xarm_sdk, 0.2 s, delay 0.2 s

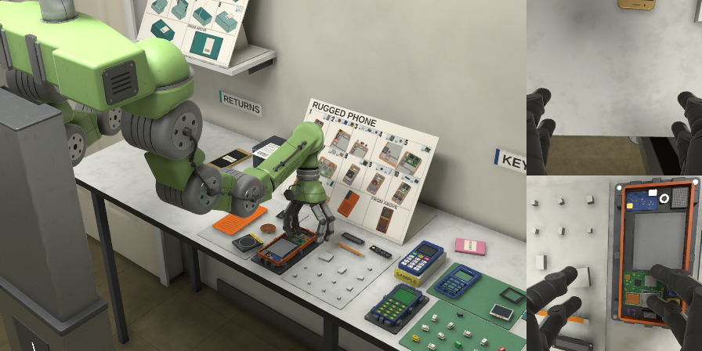R 523 -187 47, -24 -20 -95, -6 98 -19, 75, tips 18 -45 147, 18 45 146, -18 44 146, -18 -45 147. L 530 357 165, 0 0 -100, 0 -100 0, 126, tips 18 74 147, 18 -74 147, -18 -74 147, -18 74 147. Base. Camera -617 -1088 1077, 63 59 -50, 66 -75 -3
right.set_servo_cartesian([523.3, -187.1, 46.5, -168.8, -14.5, -179.3])
right.set_gripper_position(505)
right.move_thumb(18.4, -45.5, 146.6)
right.move_index(18.4, 45.4, 146.3)
right.move_middle(-18.4, 43.7, 145.5)
right.move_ring(-18.4, -45.4, 146.6)
left.set_servo_cartesian([529.8, 357.3, 165.1, 180.0, 0.0, 0.0])
left.set_gripper_position(850)
left.move_thumb(18.4, 74.0, 146.6)
left.move_index(18.4, -74.1, 146.5)
left.move_middle(-18.4, -74.1, 146.5)
left.move_ring(-18.4, 74.1, 146.5)
base.move(0.0, 0.0, 0.0)

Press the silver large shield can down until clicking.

right.set_servo_cartesian([520.8, -188.9, 25.9, -168.1, -15.0, -179.6])
right.set_gripper_position(503)
right.move_thumb(18.4, -45.9, 146.0)
right.move_index(18.4, 44.8, 146.5)
right.move_middle(-18.4, 47.0, 147.8)
right.move_ring(-18.4, -44.8, 146.2)
left.set_servo_cartesian([529.5, 357.6, 165.0, 180.0, 0.1, 0.0])
